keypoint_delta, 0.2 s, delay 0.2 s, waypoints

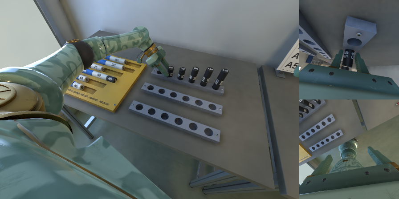R 272 116 111, 0 100 0, 79 0 -61, 110. L 93 430 522, 64 71 -28, 40 0 92, 38. Base. Head 38 52. Camera 470, 0 79 62, 100 0 0

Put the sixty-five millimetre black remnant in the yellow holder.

R499500499 L501501499486501466515501535 B500500499 E500500
